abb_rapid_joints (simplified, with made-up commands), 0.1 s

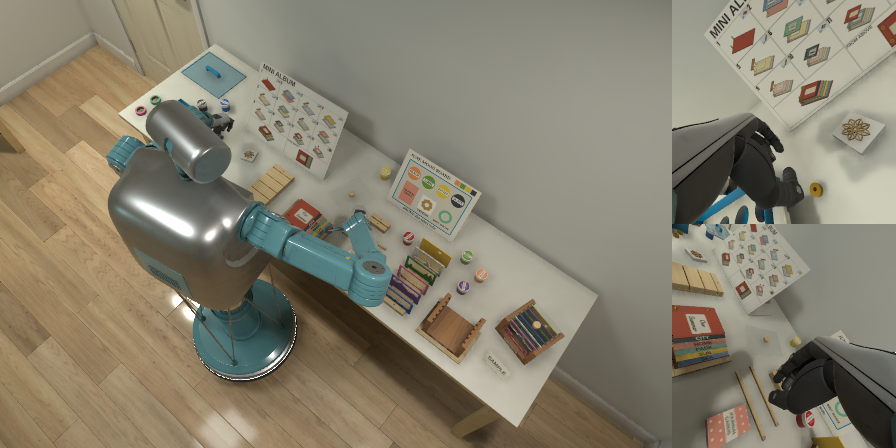R joints 34 102 -64 135 42 -28 47, 329 -361 972, 0 0 -100, 95 30 0, 11, tips 15 33 125, 22 60 126, 4 60 125. L joints 12 32 -11 103 23 -67 16, 483 316 867, 0 0 -100, -100 2 0, 16, tips 17 -25 106, 17 -69 108, 7 -44 74. Torso joints 380. Base. Camera -408 -696 2438, 43 24 -87, 50 -86 1
T_ROB_R: MoveAbsJ [34.1,101.9,-64.3,135.2,41.6,-27.8,46.7], v10, fine, tool0;
T_ROB_R: g_MoveTo 11.4;
T_ROB_R: Set_thumb [14.9,33.4,124.5];
T_ROB_R: Set_index [21.5,59.8,125.9];
T_ROB_R: Set_middle [4.2,59.9,125.4];
T_ROB_L: MoveAbsJ [11.6,31.5,-10.6,102.9,23.2,-66.7,15.9], v10, fine, tool0;
T_ROB_L: g_MoveTo 15.9;
T_ROB_L: Set_thumb [17.3,-25.2,106.1];
T_ROB_L: Set_index [17.0,-68.5,107.6];
T_ROB_L: Set_middle [6.6,-43.7,74.0];
Set_torso [380.0];
Set_base [0.0,0.0,0.0];

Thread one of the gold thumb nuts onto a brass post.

T_ROB_R: MoveAbsJ [34.1,101.8,-64.2,135.1,41.8,-27.8,46.5], v20, fine, tool0;
T_ROB_R: g_MoveTo 11.5;
T_ROB_R: Set_thumb [15.0,32.8,124.5];
T_ROB_R: Set_index [21.5,59.7,125.9];
T_ROB_R: Set_middle [4.3,59.7,125.3];
T_ROB_L: MoveAbsJ [6.2,32.4,-9.3,105.1,22.7,-64.1,16.5], v300, fine, tool0;
T_ROB_L: g_MoveTo 15.8;
T_ROB_L: Set_thumb [17.3,-25.3,106.1];
T_ROB_L: Set_index [16.9,-68.4,107.7];
T_ROB_L: Set_middle [6.6,-43.9,73.6];
Set_base [0.0,0.1,0.0];
